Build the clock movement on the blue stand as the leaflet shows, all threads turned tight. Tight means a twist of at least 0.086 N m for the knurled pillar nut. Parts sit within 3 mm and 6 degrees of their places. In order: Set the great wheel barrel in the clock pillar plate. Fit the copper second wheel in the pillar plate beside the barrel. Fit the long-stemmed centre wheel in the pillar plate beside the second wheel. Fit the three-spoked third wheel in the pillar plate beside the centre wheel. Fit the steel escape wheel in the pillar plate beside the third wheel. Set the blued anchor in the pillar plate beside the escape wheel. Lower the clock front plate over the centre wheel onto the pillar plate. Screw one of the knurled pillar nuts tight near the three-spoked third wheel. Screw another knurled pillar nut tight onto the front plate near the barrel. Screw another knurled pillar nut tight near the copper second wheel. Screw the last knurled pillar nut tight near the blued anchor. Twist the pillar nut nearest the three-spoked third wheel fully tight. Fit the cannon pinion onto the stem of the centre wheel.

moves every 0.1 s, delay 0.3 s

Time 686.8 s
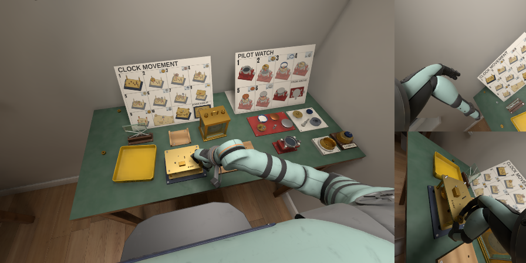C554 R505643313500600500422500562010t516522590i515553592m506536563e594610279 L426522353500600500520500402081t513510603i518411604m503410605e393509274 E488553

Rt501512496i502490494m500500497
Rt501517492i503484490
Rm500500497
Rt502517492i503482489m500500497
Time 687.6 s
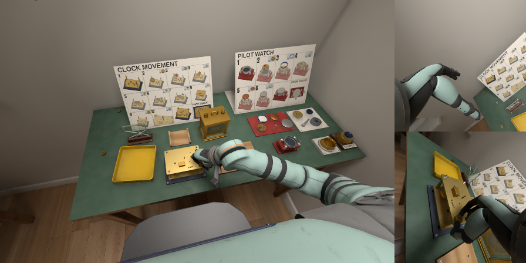C555 R505643312500600500422500563005t515526590i516551592m506536558e594610279 L426522353500600500520500402081t513510603i518411604m503410605e393509273 E488553

R501499499500507500500m500500498
R501499499500514500500
R501499499501517500500
R501500499501518500500m500501498e487513486
R501500499500518500500
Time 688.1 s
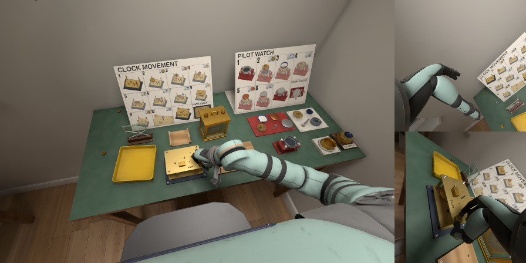C555 R505643312500600500423500564005t514526590i515551592m506536556e593611278 L426522353500600500520500402081t513510603i518411604m503410605e393509273 E488553

R501500499500518500500
R501500499500518500500
R501500499500518500500
R501500499500518500500
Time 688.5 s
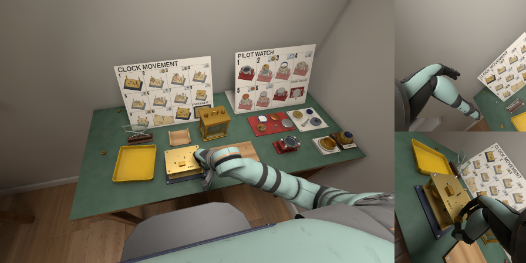C555 R505642313500600500441500581005t512526590i515551592m506537554e587616272 L426522353500600500520500402081t513510603i518411604m503410605e393509274 E488553

R501500498500518500500
R500500498500517500500
R500500498500515500500t507517491e480506487
R501500498500514500500
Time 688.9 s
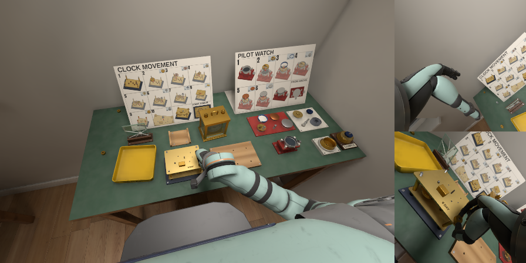C555 R505642312500600500468500595005t511526590i516550592m506537553e578622263 L426522353500600500520500402081t513510603i518411604m503410605e393509273 E488553

R500500498500512500500
hold
R500500498500502500500
hold
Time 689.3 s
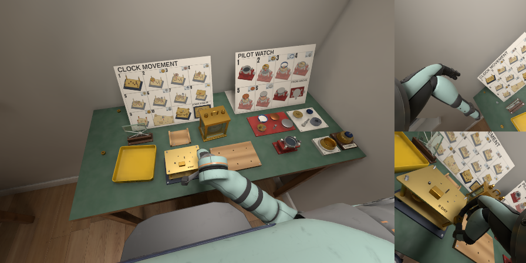C555 R506642312500600500491500600005t510526590i516550592m506537553e570625256 L426522353500600500520500402081t513510603i518411604m503410605e393509273 E488553

hold
Rt509517490i503484489
Li499500500m500506500
Li498500500m500528495
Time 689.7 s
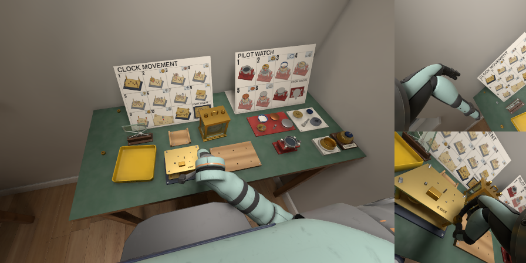C555 R506642312500600500498500600005t510526590i516550592m506537553e567625254 L426522353500600500520500402081t513510603i518411604m503410605e393509273 E488553

Li496500500m501547477
Li496500500m502544463
Lm503525466
Lm502508480
Lm500502493
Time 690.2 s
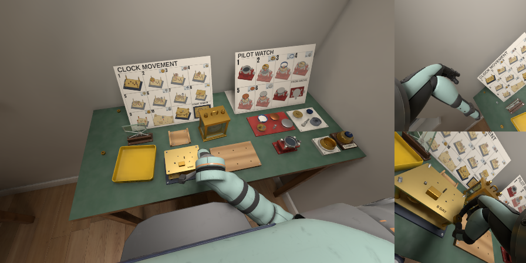C555 R506642312500600500498500600005t511526590i516550592m506537553e567625255 L426522353500600500520500402073t513510603i516411604m502438600e393509273 E488553

Rt509517490 Lm500501495
R500499499
hold
hold
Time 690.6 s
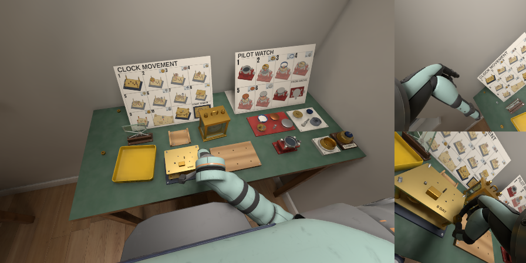C555 R506642312500600500498500600005t511526590i516550592m506537553e567625255 L426522353500600500520500402060t513511603i513412604m505463566e393509273 E488553

hold
Rt507515493i503486492 L497508497t500499501i500502501
Rt503507497i501494497 L495517496t500493501i500507500
Rt499500500i500501500e510496520 L495512497t500490499i499512494
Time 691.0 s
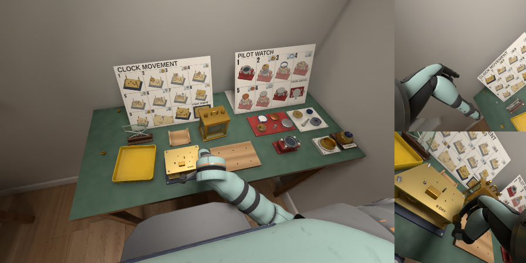C555 R506642312500600500497500600005t512526590i515550592m506537553e567625255 L426522353500600500520500402060t513511603i513412604m505464563e393509274 E488553

R497499499t499499500i500502500e520491539 L497503498t500488494i500512490
Rt500497500i500502500e521486546 Li500511487
Rt500497500i500502500e519482547 Li501510491
Rt501495500i500505500e516477549 Lt497501492i501510495
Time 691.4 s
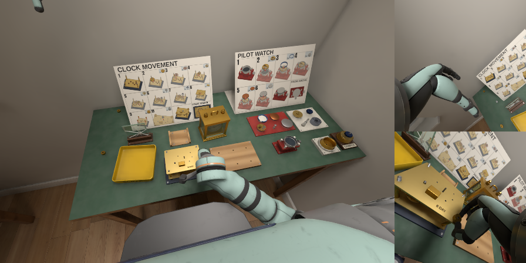C555 R506642312500600500498500600005t512526590i515551592m506537553e570625258 L425527352500600500520500402048t512504603i513423603m505464563e390511273 E488553

Rm500499504e513473549 Li501510499
Rt502498500m500499506e509470549 Lt499500488i501511500
Rt502501500m500499506e505466549 Lt500494492i501507500
R501496499i499500500m500500505e500466544 L500503498t501489495i501505500
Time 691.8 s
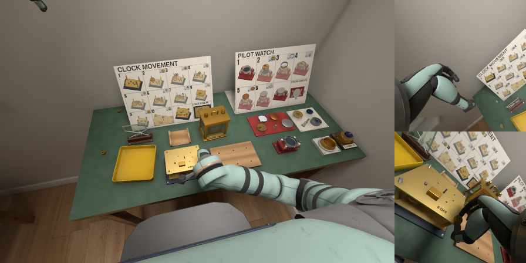C555 R506642312500600500498500600010t512522590i515553592m506537553e578617277 L425527352500600500520500402031t514492605i514435591m505464563e390511272 E488553

R500488499m500500504e497478527 L495519495t500490497i500503500
R500478499e496492510 L489536493t501491499
R501465500500499500500e497498503 L486546491t501490499
R505457503500498500500e499496504 L486549490t500496500i500502500
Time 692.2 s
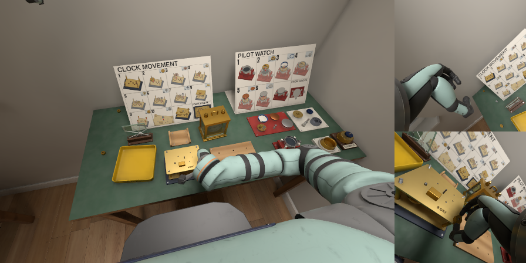C555 R506641312500600500498500600012t514521591i514557592m506536560e580604297 L424529351500600500520500402020t514486591i515445591m505464563e389512272 E488553

R511454509500493499500e510479516 L486549490t500498499i501506498m500500499
R518455515500489499500e522464521 L487549491t500501500i500501500m500499500
R523457520500487500500e533461514 L488549493t501497500i500499500m500499500
R526459522500485500500e538463505 L488549492t500497499i500501499m499500500
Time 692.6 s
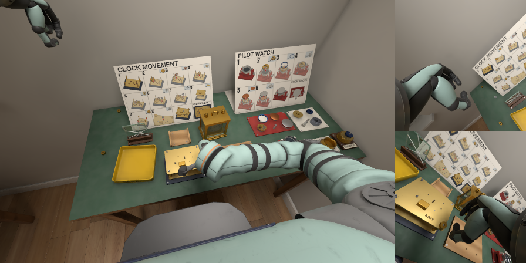C555 R507626313499600500495500600012t514522590i514556592m506536562e580601301 L418550348500600500520500402009t514477591i515447592m505464562e382520267 E488553

R527460522500485500500e539466497 L488548491t501491497i502507497m500500497
R527461522500485500500e538468491 L487548490t500499500i500500501m500501500
R527461523500485500500e535471487 L485548490t500500501i499497502m500500501
R527461523500485500500e530474485 L486549491
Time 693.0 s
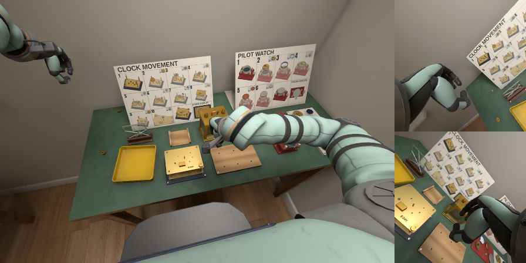C555 R517608322500600500474500596012t514522590i514556592m506536562e593585306 L412572345500600500520500402007t514475590i515449591m505463562e375530260 E488553

R527461524501485500500e524476486 L486549492
R527463524501485500500e520481487 L486550492i500499500
R525466522500486499500e513485492 L486550491
R522468519500488499500e506487497 L486549491
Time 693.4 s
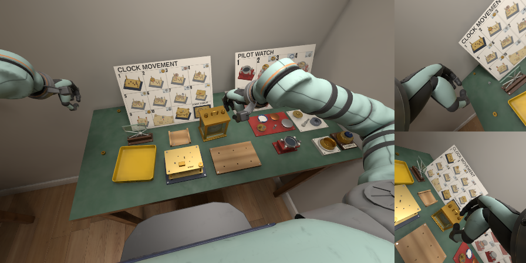C555 R529591333500600499453500588012t514522590i514556592m506536562e608572301 L406595342500600500520500402006t515474590i515448592m505463562e371539256 E488553

R518473515501492500500 L487549492
R515479512501495500500 L488549492
R511484508 L490549493
R508488505 L493548495
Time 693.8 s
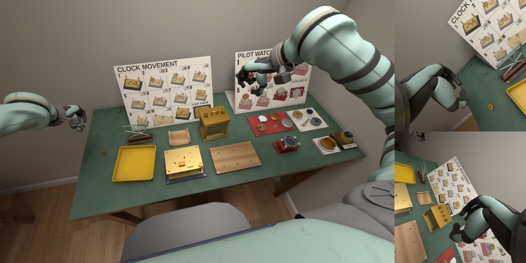C555 R539576342500600499436500577012t514522590i514556592m506536562e615564297 L399617338500600500520500402006t514474590i515447592m505463562e369549253 E488553

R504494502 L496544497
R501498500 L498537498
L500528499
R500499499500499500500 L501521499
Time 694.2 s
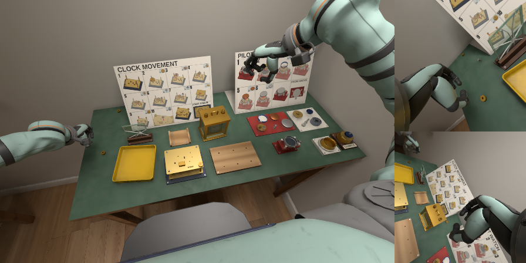C555 R543570346500600500434500575012t514522590i514556592m506536562e616561297 L395639336500600500520500402006t514474590i515447592m505463562e371561253 E488553

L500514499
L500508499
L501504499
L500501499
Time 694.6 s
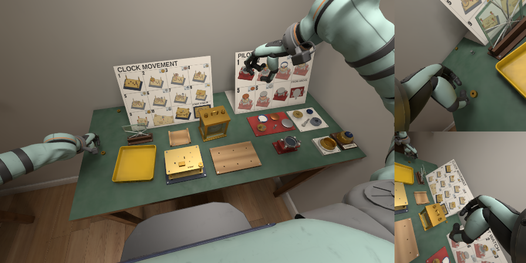C555 R543570346500600500434500575012t514522590i514556592m506536562e616560297 L395652336500600500520500402006t514474590i515447592m505463562e373570254 E488553

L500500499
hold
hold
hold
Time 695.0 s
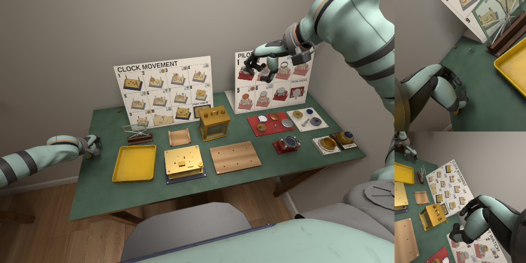C555 R543570346500600500434500575012t514522590i514556592m506536562e616561297 L395654336500600500520500402006t514474590i515447592m505463562e374572254 E488553

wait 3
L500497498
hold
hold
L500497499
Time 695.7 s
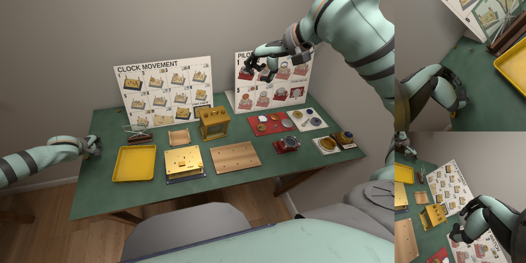C555 R543570346500600500434500575012t514522590i514556592m506536562e616561297 L395654336500600500520500402006t514474590i515447592m505463562e374572254 E488553

L497491498500502500500t500506501i499494500e497490501
L492486496500504500500t500506500i499493500
L483488492500506500500
L475492490500508500500
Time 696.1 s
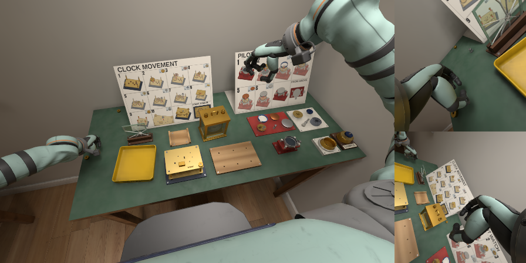C555 R543570346500600500434500575012t514522590i514556592m506536562e616561297 L395654336500600500520500402006t514474590i515447592m505463562e374572254 E488553

L472496489500509500500
L474500490500508500500
L480504492500505500500
R501499499 L486506494500503500500
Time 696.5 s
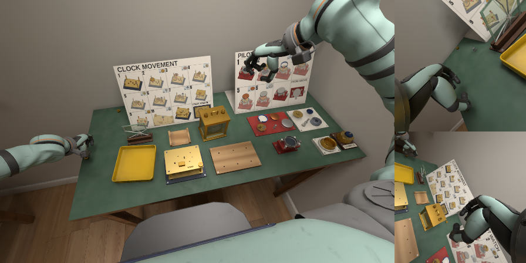C555 R543570346500600500434500575012t514522590i514556592m506536562e616560297 L388649333500600500511500401015t514480590i514441592m505463562e371564251 E488553

L493507496
L499506498
L501504499
L501501499
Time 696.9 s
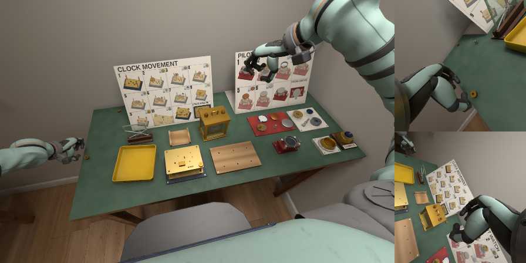C555 R543570346500600500434500575012t514522590i514556592m506536562e616560297 L379651330500600500502500400015t514480590i514440592m505463562e370561250 E488553

hold
L501499499
hold
hold
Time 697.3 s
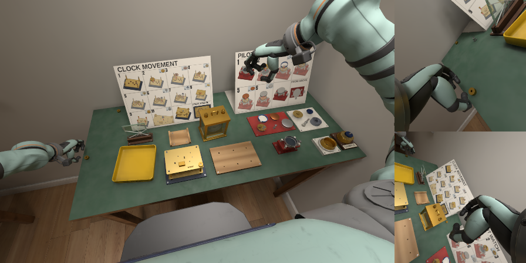C555 R543570346500600500434500575012t514522590i514556592m506536562e616560297 L378653330500600500502500400015t514480590i514440592m505463562e370562251 E488553

hold
L501502499
L501505499
L501509499
L501512499
L502512499
L501511500
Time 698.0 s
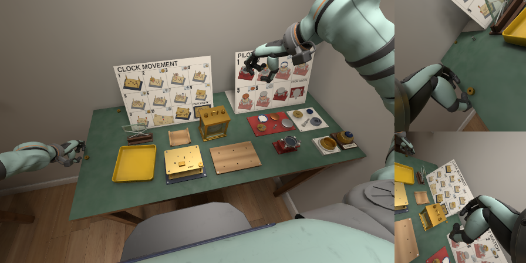C555 R543570346500600500434500575012t514522590i514556592m506536562e616560297 L379655330500600500502500400015t514480590i514440592m505463562e370563251 E488553

L500509499
L500507499
L501504499
L501502499
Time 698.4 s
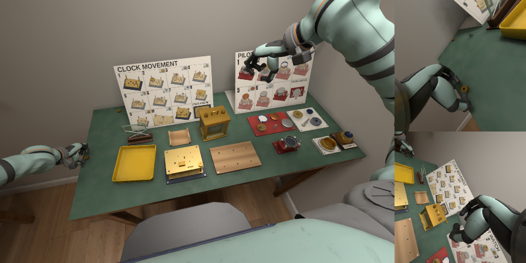C555 R543570346500600500434500575012t514522590i514556592m506536562e616560297 L379660330500600500502500400016t514480590i514440592m505463562e372568252 E488553

hold
hold
Lt500497500i500503500
Lt500495500i500505500
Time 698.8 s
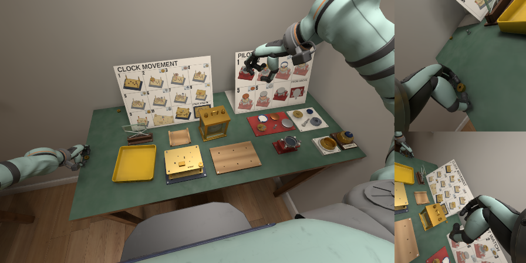C555 R543570346500600500434500575012t514522590i514556592m506536562e616560297 L379664330500600500502500400016t514480590i514440592m505463562e373570253 E488553

Li501505500
Li501505500
Li501505500
Lt500499500i500505500
Lt500502500i500501499
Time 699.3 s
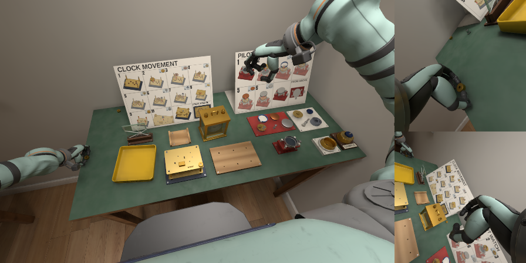C555 R543570346500600500434500575012t514522590i514556592m506536562e616560297 L379664330500600500502500400010t514476590i514444592m505463562e373570253 E488553

Lt500499499i500502498m500500499
Lt501496498i501504497m500500497
Lt501495498i501505498
Lt501494498i501506498m500500497
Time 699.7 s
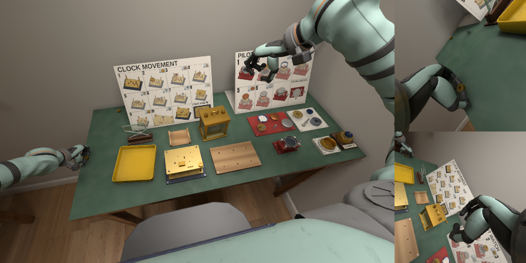C555 R543570346500600500434500575012t514522590i514556592m506536562e616560297 L379664330500600500502500400008t514476591i515448592m505463562e373570253 E488553

Lm500500497
hold
Lt501494498i501506498m500500497
Lt500494498
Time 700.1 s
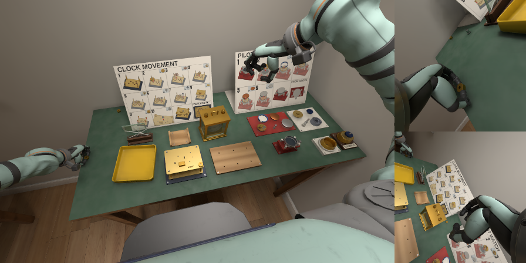C555 R543570346500600500434500575012t514522590i514556592m506536562e616560297 L379664330500600500502500400006t515475590i515449591m505463559e373570253 E488553

L500497499
L500488499m500500498
L501477499
L501465499
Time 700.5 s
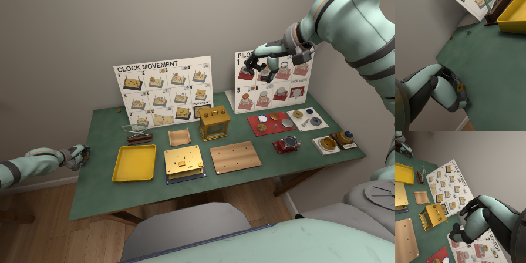C555 R543570346500600500434500575012t514522590i514556592m506536562e616560297 L379664330500600500502500400006t515475590i515449592m505463556e373570253 E488553

L503456498m500499498
L511452497500501500500e492465491
L520452495500503500500
L529461492500508500500
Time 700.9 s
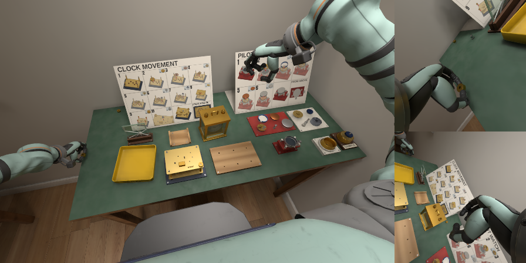C555 R543570346500600500434500575012t514522590i514556592m506536562e616560297 L379655330500600500502500400006t514475590i515449592m505463554e370564250 E488553

L536472490499514499500
L538484490499517499500
L538492491500518500500
L538496491500518500500
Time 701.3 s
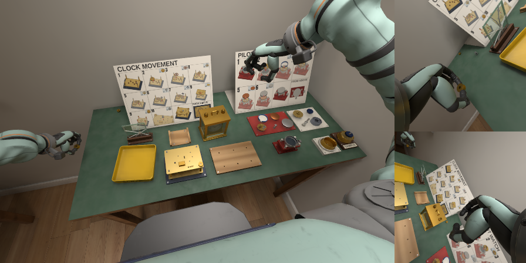C555 R543570346500600500434500575012t514522590i514556592m506536562e616560297 L387635328499600501497501400006t514475590i515449592m505462553e367551246 E488553

L538498490500518499500
L538498490500518499500
L538499490500518500500
L538499490500518500500
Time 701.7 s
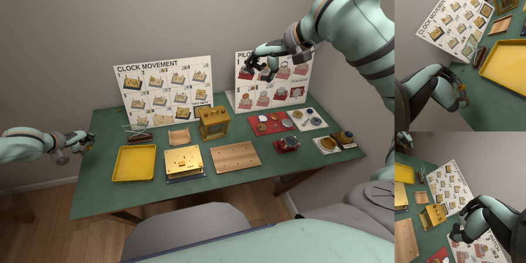C555 R543570346500600500434500575012t514522590i514556592m506536562e616560297 L403631324499600500471500404006t514475590i515449592m505462553e368547247 E488553

L538499490499518499500
L538499490499518499500e508497521
L538498490500518500500
L537498490500518500500
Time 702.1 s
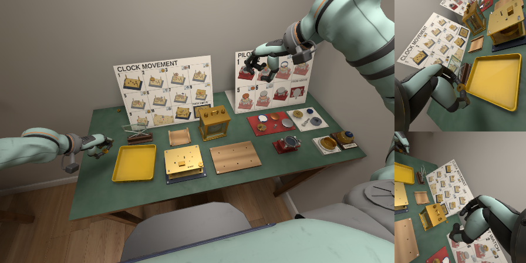C555 R543570346500600500434500575012t514522590i514556592m506536562e616560297 L418631321499600501449500414006t514475590i515449592m505462553e369548251 E488553

L537499490500518500500
L538499490500518500500
L538499490500517499500
L537498490500517499500
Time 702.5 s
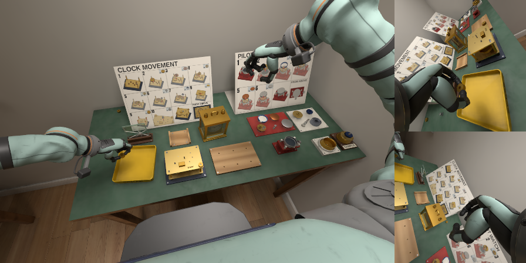C555 R543571346500600500434500575012t514522590i514556592m506536562e616561297 L434632317500600500427500431006t514475590i515449592m505462553e372548260 E488553

L538499490500518500500
L539500489500517500500
L539500489500515500500
L535502490500511500500
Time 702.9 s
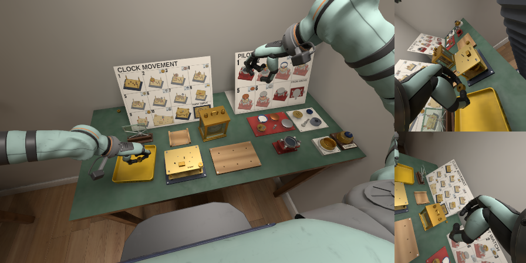C555 R543571346500600500434500575012t514522590i514556592m506536562e616561297 L450632312500600500412500453006t514475590i515449592m505462553e378550270 E488553

L529504492500507499500
L520507494
L511510496t502494497
L505510497500500500500
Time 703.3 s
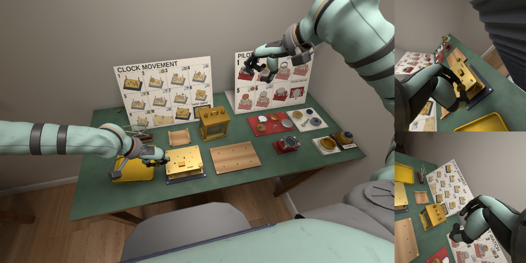C555 R543571346500600500434500575012t514522590i514556592m506536562e616561297 L467632308499600500403499476006t514475590i515449592m505462553e387553281 E488553

L501508498
L499504499
L499501499
L500500499
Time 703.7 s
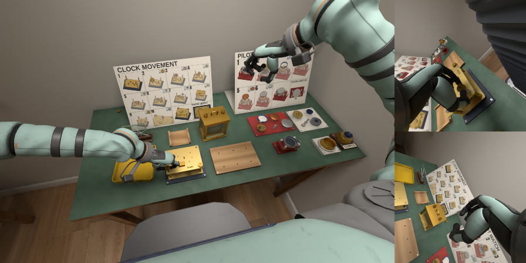C555 R543571346500600500434500575012t514522590i514556592m506536562e616561297 L475637306500600500402500480006t515474590i515449592m505462553e391558284 E488553

hold
hold
hold
hold
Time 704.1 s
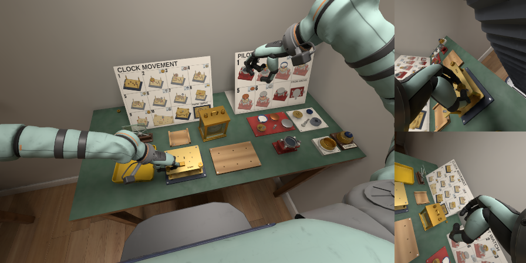C555 R543571346500600500434500575012t514522590i514556592m506536562e616561297 L475639306500600500402500480006t515474590i515449592m505462553e392559284 E488553

L500501499501500496500
L500503499502500493500
L500504499502500495500
L500505499502500497500
L500504499
